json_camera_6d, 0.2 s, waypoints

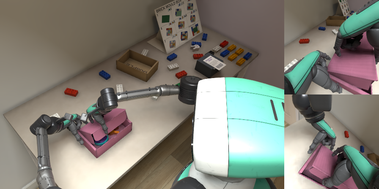R -186 132 1012, 8 77 63, -72 -39 57, 54, tips 14 -2 124, 15 92 125, 7 43 74, -10 40 66, -21 39 60. L -255 164 1049, 48 66 58, -2 67 -74, 65, tips 15 8 124, 15 -101 125, 5 -43 75, -10 -40 66, -21 -39 59. Base. Camera 945, 5 -69 -73
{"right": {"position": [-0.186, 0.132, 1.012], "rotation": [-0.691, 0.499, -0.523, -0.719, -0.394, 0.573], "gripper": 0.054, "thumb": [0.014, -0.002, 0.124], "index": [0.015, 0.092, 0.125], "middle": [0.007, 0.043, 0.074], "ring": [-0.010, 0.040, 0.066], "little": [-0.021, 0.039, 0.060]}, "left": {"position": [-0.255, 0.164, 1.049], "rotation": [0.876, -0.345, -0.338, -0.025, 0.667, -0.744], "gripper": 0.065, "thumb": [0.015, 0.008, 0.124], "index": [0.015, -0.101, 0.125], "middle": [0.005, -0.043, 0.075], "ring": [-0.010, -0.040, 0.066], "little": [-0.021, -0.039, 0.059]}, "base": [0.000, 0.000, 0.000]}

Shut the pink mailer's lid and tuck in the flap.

{"right": {"position": [-0.188, 0.133, 1.015], "rotation": [-0.695, 0.496, -0.520, -0.714, -0.397, 0.576], "gripper": 0.040, "thumb": [0.016, 0.007, 0.125], "index": [0.015, 0.092, 0.125], "middle": [0.007, 0.044, 0.073], "ring": [-0.010, 0.040, 0.066], "little": [-0.021, 0.039, 0.060]}, "left": {"position": [-0.255, 0.165, 1.050], "rotation": [0.875, -0.346, -0.339, -0.025, 0.667, -0.745], "gripper": 0.065, "thumb": [0.015, 0.007, 0.124], "index": [0.015, -0.101, 0.125], "middle": [0.005, -0.043, 0.075], "ring": [-0.010, -0.040, 0.066], "little": [-0.021, -0.039, 0.059]}, "base": [0.000, 0.000, 0.000]}
